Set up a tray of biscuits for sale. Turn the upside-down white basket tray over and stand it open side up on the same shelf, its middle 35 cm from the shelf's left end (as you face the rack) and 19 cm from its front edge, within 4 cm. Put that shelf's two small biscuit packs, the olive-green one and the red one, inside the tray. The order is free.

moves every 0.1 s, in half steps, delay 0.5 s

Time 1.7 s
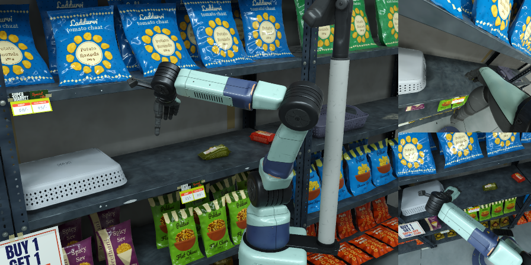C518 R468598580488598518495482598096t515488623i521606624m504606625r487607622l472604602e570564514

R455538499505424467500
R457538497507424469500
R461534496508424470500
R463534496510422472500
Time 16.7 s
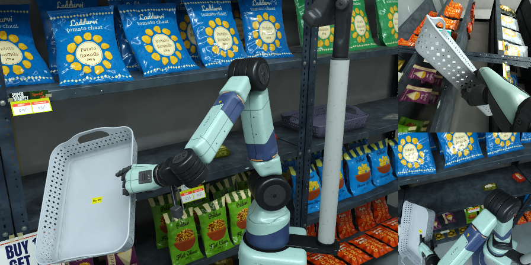C518 R459629519481563575402485488000t515550620i521565624m503559630r487563622l472603603e542553557

R461508613473530535500
R453512618476528530500
R448514619480526527500
R444518620481526523500t506524485i499497499r500498500
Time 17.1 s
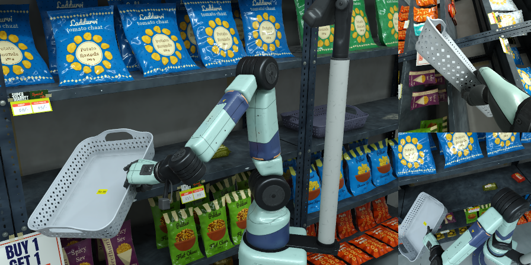C518 R457632533481577561408464517000t515549621i521565624m503558630r487562622l472603603e549552559

R439520619481524523500t505524486r501495498
R437522617481524521500
R437522615483522519500
R440522606484520517500
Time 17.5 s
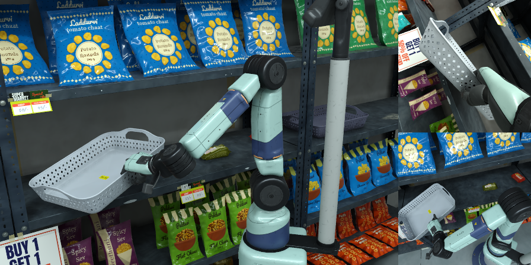C518 R450634550478581554418455535000t516549620i521565624m503557629r487561622l472603603e553552560

R446520593488516514500
R456516571492512511500
R469510549495508509500i501497500m502481487
R482504529497506505500t497523485i501495499e480504515
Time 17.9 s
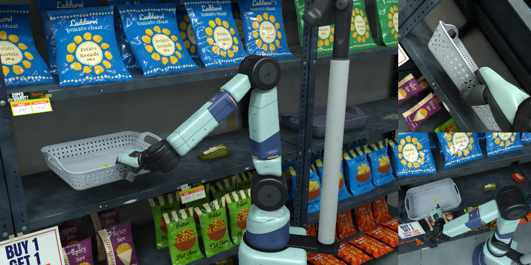C518 R440637570476585547430451552000t518549621i520564624m503555629r488556620l472603603e547553561

R492502515t495518489i501491497m500502500
hold
R498500502
hold
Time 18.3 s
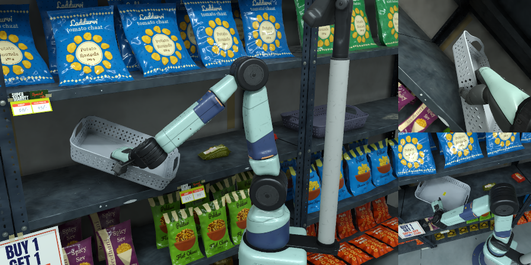C518 R432641583474586543437451561000t525552620i519567624m505540620r488556620l472603603e540554564

R500498498504498499500
hold
R500498500504500499500
R500498500
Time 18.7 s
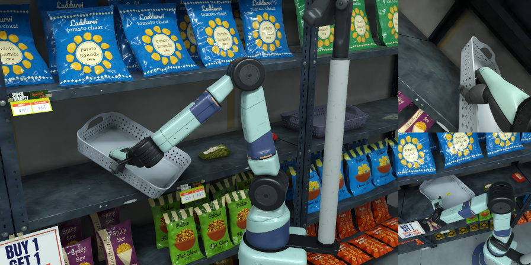C518 R430641585474587542439451562000t527556618i519567624m505541620r488556620l472603603e539554566

hold
hold
R498508500500496488500
R496518503496492474500
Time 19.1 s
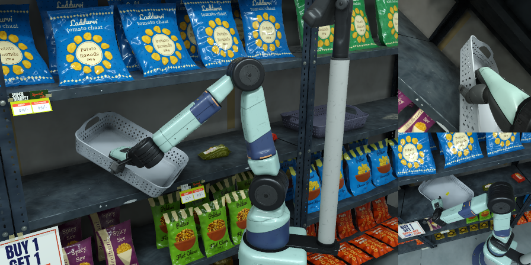C518 R430641585474587542438451562000t527556618i519567624m505541620r488556620l472603603e539554565

R495524507495486464500
R495524509495482464500
R498522512497476466500
R498520514497472468500
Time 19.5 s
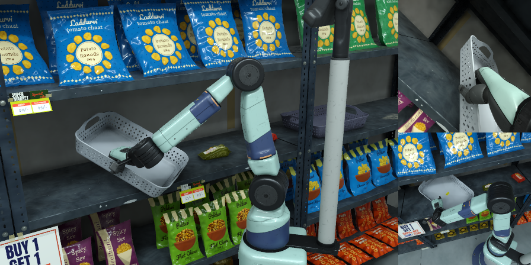C518 R430641585475587543438452562000t527556618i519567624m505542620r488556620l472603603e539554566

R497516519497468470500
R495512521498464474500t493514492m500495500
R495510523499462478500
R495510523499460480500
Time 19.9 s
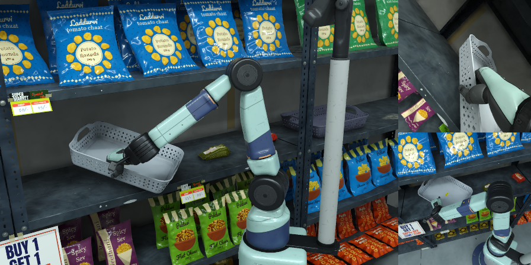C518 R430646586489592537424468557000t527556618i519567624m505542620r488556620l472603603e538555567

R495508523500458484500t492515491i501495499m499495497
R494506525500456486500
R492504526498456488500
R492504526498458490500
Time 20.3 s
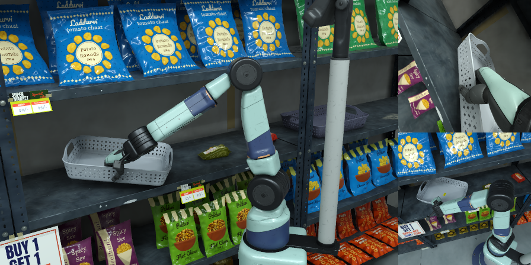C518 R430649590497594533409484539000t528555618i519564623m506542623r488556620l472603603e539555569

R491508524499462492500
R493512521499466494500
R493516517499474496500
R496522513500480498500
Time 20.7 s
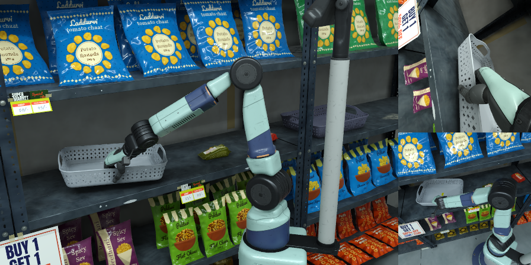C518 R429650593498595531402492518000t528555618i520565623m506541623r488556620l472603603e541555572

R497526507
R499528504t491515491m499495496
R500522502i500494498m499501498
R500514502
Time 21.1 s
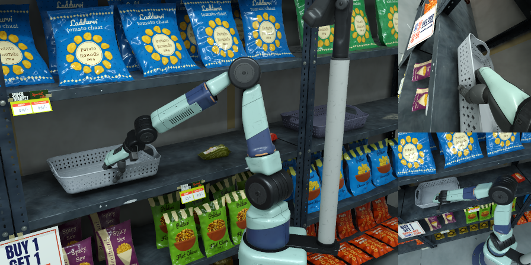C518 R427653597496596528400497497000t528555618i520565623m506541623r488556620l472603603e540556580

hold
hold
R500500500498500500500
hold
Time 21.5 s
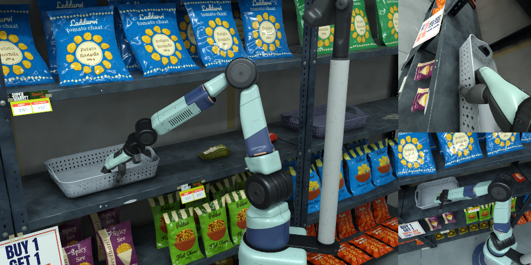C518 R427657598495596528400497493000t528556618i519565623m505541621r488556620l472603603e538557583

hold
hold
R500500500t496506496i501496500m500505502r499504502
Rt491479508i501513504m498528508r499517505
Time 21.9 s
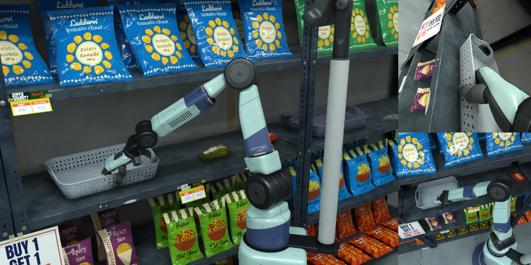C518 R427658598495596529400497493000t527557617i519566623m505543621r488556620l472603603e538557583

Rt488447509i501528503m499552507r499539504l500501499
Rt490437506i502531502m499551503r500540500
Rt494450498i502526497r501530497
Rt498474495i501512498r500516497l501499501
Ri500507498m500508497r500508498
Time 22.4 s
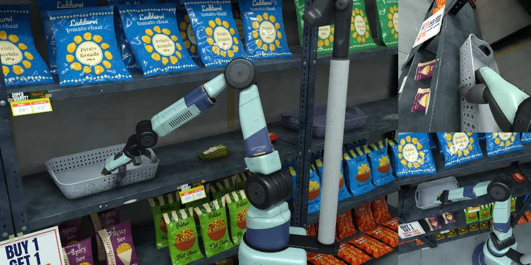C518 R427658598495596528400497493000t527556618i519567624m505546622r488558621l472603603e538557583

Rr500504499l500499501
Rm500504499l500501499
R500496498t500502501i500499500m500499500r500498500l499500500
R501470492
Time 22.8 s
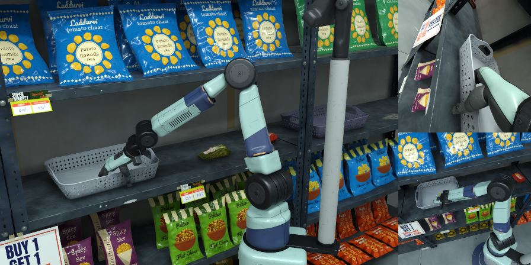C518 R427658598495596528400497493092t516494625i521602625m504600627r488601623l472604602e538557583

R503440483500498500500l500501499
R507418479500496502500
R509416478499492504500l500502499
R512424484497484509500e556492495
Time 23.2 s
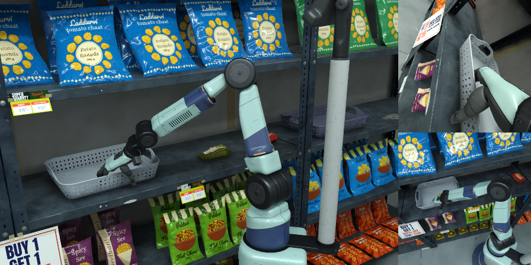C518 R427658598495596528400497493096t515488623i521604625m504606625r487607621l472603603e538557583

R515436492496476515500
R518450501497466519500e564502533
R519462507497460523500e567516569
R523470515496452527500e576540624
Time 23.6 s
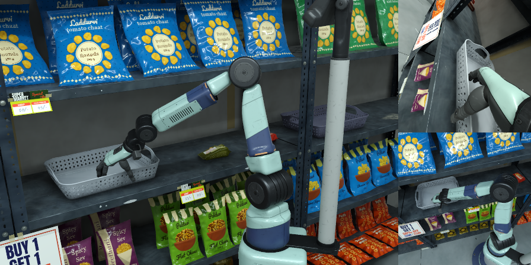C518 R428648595494596528400496492096t515490624i520599626m504604625r487604621l473600604e544556581

R523472519495450531500
R521476519496456527500
R516482514497468521500
hold
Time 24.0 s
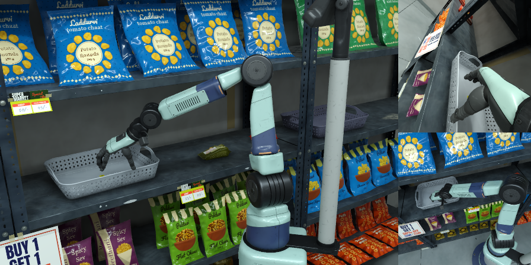C518 R430638593483595525403488478096t515490624i520599626m504604625r487604621l472603603e554555584

R505498503499492504500
hold
hold
hold
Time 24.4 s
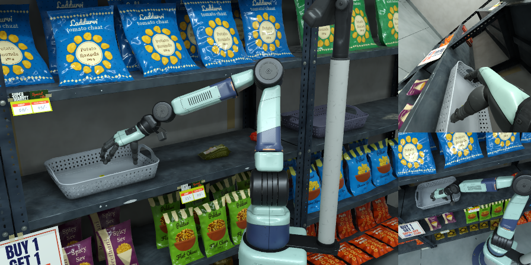C518 R432633596462591515415473454096t515490624i520599626m504604625r487604621l472603603e566566609

hold
R500498500498500502500
R498492500495502509500
R498480500491506520500e520510511
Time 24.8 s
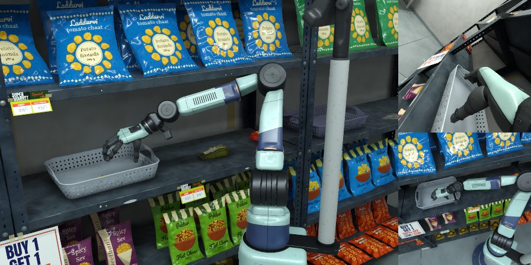C518 R433633596459590513419470450096t515490624i520599626m504604625r487604621l472603603e568569613

R497468505486512530500e532514511
R502456516484518539500e545518513
R509448535484528543500
R523446559484540543500
R541452581488552540500e578536518
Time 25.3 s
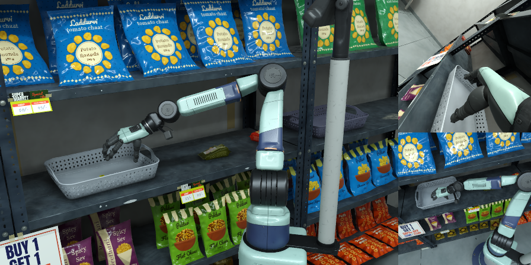C518 R433631596455589511420466451096t515490624i520599626m504604625r487604621l472603603e569570614

R562468598491562532500e583540514
R581490607493568519500e586542509
R600512608495570505500e583540501
R610530598495566495500e578536496
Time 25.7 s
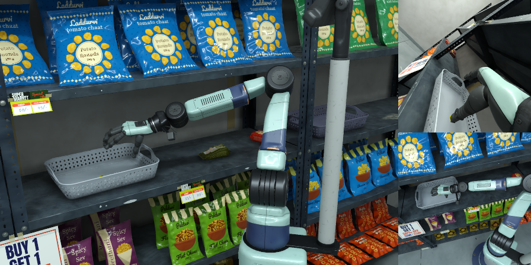C518 R433623601437577512425444466096t515490624i520599626m504604625r487604621l472603603e578573616

R611542580498560486500e569532491
R600546559497548482500e557526489
R581540540497536482500e541518490
R552528524498522486500e525510490
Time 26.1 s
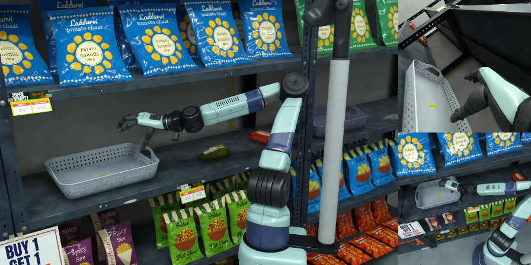C518 R445619618435568532427432497096t515490624i520599626m504604625r487604621l472603603e592580618

R526514510
hold
R502500500
hold
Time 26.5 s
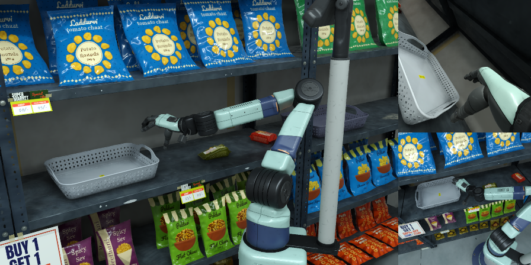C518 R463626631453574548425438521096t515490624i520599626m504604625r487604621l472603603e603586617

hold
hold
R535504527495516507500
R571508556488530516500
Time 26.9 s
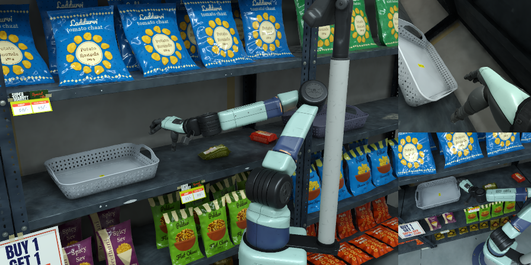C518 R467628632457576550424441525096t515490624i520599626m504604625r487604621l472603603e604586616

R603512579483542523500e583562487
R610514584484544525500e586568483
R612514584483546523500e580564478
R612514586483546523500e572556469
R612514586483546523500e568554465
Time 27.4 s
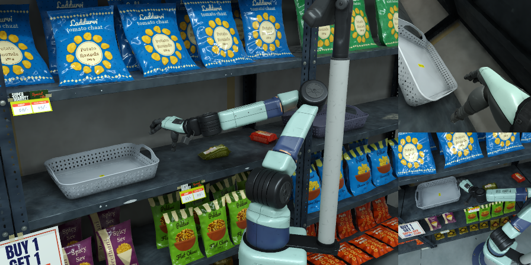C518 R469628634458575550425440528096t515490624i521599626m504604625r487604621l472603603e608588615

R610514586483546523500e559550465
R610514584483546523500e553546465
R610514584483546523500e547542466
R612514584483546523500e542540467
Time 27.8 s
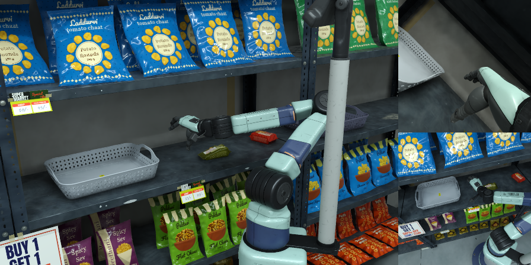C518 R487630648461575553445434551096t515490624i521599626m504604625r487604621l472603603e622599612

R612514586483546523500e536536470
R612514586483546523500e530532473
R610512586483546523500e525528478
R610512586483546523500e520524483
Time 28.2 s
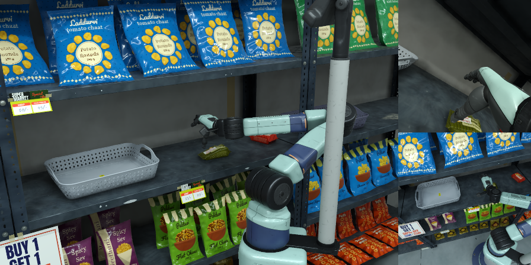C518 R506633662465575556470435569096t515490624i521599626m504604625r487604621l472603603e632608606

R610512586483546523500e515522490
R610514586483546523500e511518494
R610514586483546523500e506516499
R612512586483546523500e503514504
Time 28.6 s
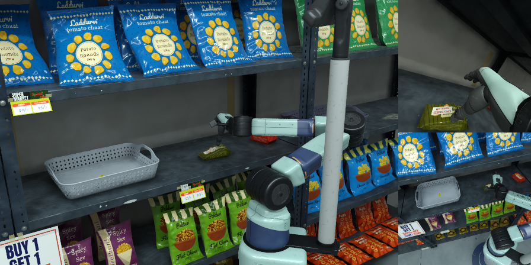C518 R525635677469576557498440580096t515490624i521599626m504604625r487604621l472603603e637614601

R612512586483546523500e500512510
R610512584483546523500e496512515
R608514585483546523500e493510521
R601512578485542521500e491508524
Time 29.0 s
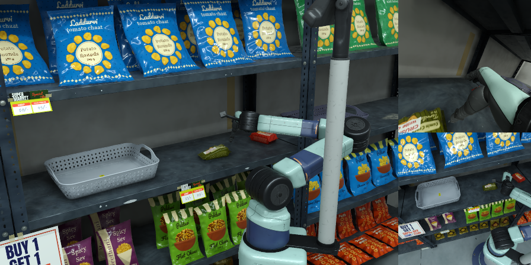C518 R544637691474578557528450582096t515490624i521599626m504604625r487604621l472603603e640617599

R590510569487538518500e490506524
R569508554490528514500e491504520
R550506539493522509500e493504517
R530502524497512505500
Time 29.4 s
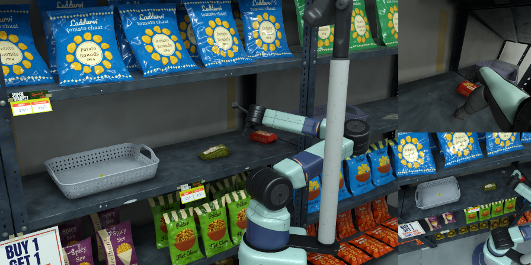C518 R565640707478581555558466574096t515490624i521599626m504604625r487604621l472603603e640620601

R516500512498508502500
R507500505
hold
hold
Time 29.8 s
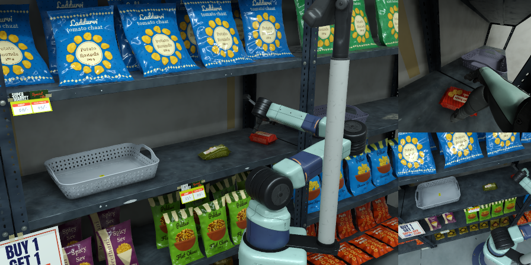C518 R577641716480582553572476565096t515490624i521599626m504604625r487604621l472603603e638621604

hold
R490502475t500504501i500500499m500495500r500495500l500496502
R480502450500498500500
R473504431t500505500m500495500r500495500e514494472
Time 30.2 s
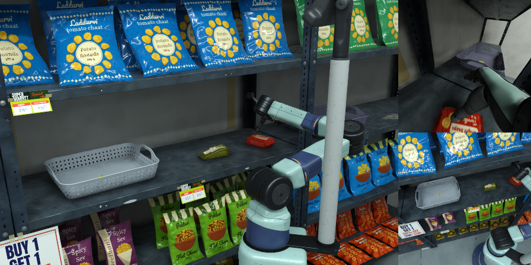C518 R580642719481583553576478562096t515490624i521599626m504604625r487604621l472603603e638621605

R472508434m500497500e512498474
R474518449i501504498e508504487
R477530469i501504498r500499500e504508497
R480542491t500504501i501507498m500499500l500504498e501514508
R484550504t500508502i500504499m500498500e498520516
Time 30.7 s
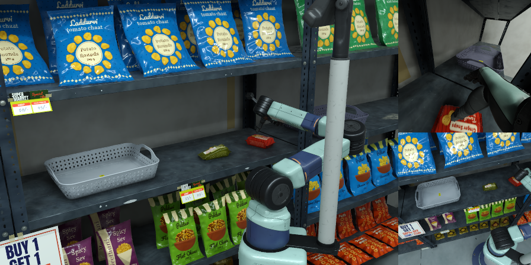C518 R579642714481583553575478562089t515493625i520596627m504600625r487600621l472599605e639620602

R486556512t499500500i500504498m501500500l500499500e495524521
R486554514m500501500l500498501e495524521
R490544512t500495499m500501500l500499501e497520517
R493530509l500501500
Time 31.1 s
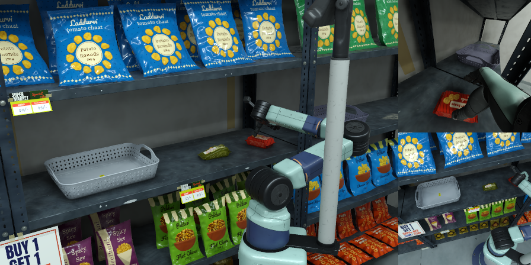C518 R574645706481583553575477562085t515496624i521595627m504598625r487598621l472599605e640621601

R497516505i500504498l500499501
R498508502t500501500i500506498l501500500
Rt500505501m500499500
Rt500509501i500504499m500498500l500501500
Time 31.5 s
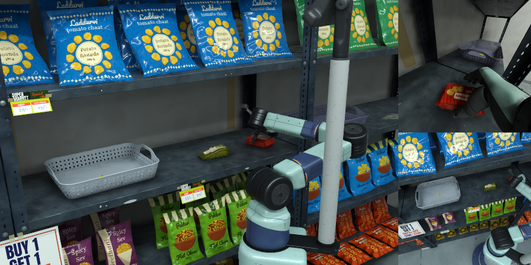C518 R572654708481583553575478562084t515497624i521596627m504597625r487598621l472600604e639625605

Rt500509501i500502499m500497500
Rt500508501i500501500l500499500
Rt500495499i500503498m500496500r500495500
Ri500504498m500495500
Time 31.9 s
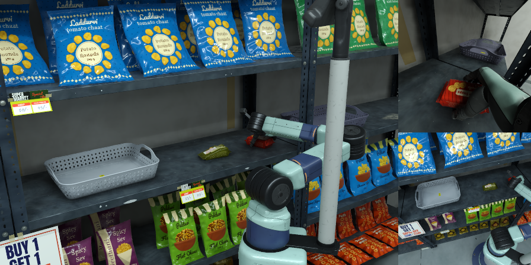C518 R571657708481583553575478562085t515497624i521596627m504597625r487598621l472601604e639626605

Rm500495500r500495500
Rm500495500r500495500
Rm500495500r500495500l499503499
Rm500495500r500495500
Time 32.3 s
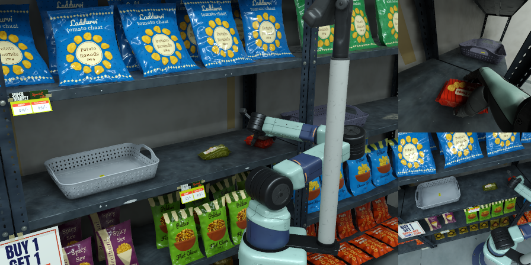C518 R571657708481583553575478562075t516505626i521596627m504595625r488598621l473599605e639626605

Ri501508498m500495500r500495500
Rm500495500r500495500
Rm500495500r500495500
Ri500503499m500495500r500495500
